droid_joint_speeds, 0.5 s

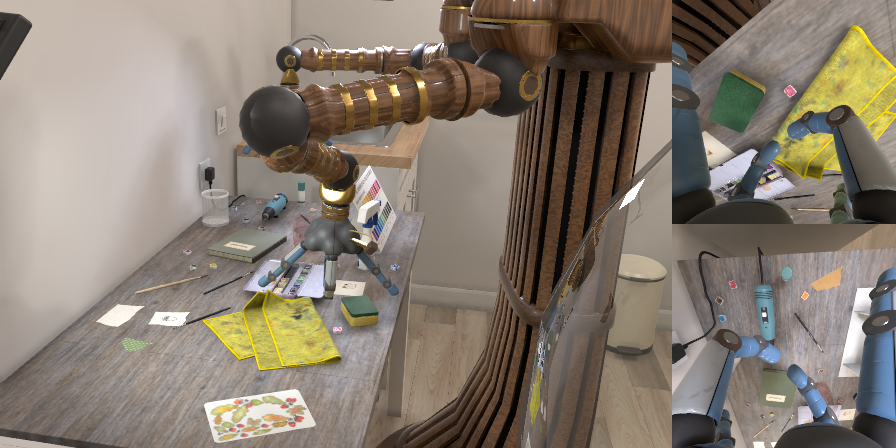R joints 87 81 -91 96 81 -90 -114, 560 -660 214, 0 0 -100, -55 84 0, 21, tips 0 -20 163, 144 0 160, 0 20 163, -146 0 157. L joints 34 87 -125 137 57 -69 25, 400 88 78, 6 -1 -100, -7 100 -1, 21, tips 0 20 163, 146 0 158, 0 -21 163, -143 0 160. Torso joints 346. Base. Camera 342 1567 749, 3 -95 -33, -100 -4 3

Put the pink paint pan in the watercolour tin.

[0.00, 0.00, 0.00, -0.01, 0.00, 0.00, 0.00, 0.90, 0.000, 0.000, 0.000, 0.000, 0.000, 0.000, 0.000, 0.000, 0.000, 0.000, 0.000, 0.000, 0.13, -0.06, -0.17, 0.08, -0.21, -0.02, 0.08, 0.89, 0.000, 0.000, 0.000, 0.000, 0.000, 0.000, 0.000, 0.000, 0.000, 0.000, 0.000, 0.000, 0.000, 0.000, 0.000, 0.000]
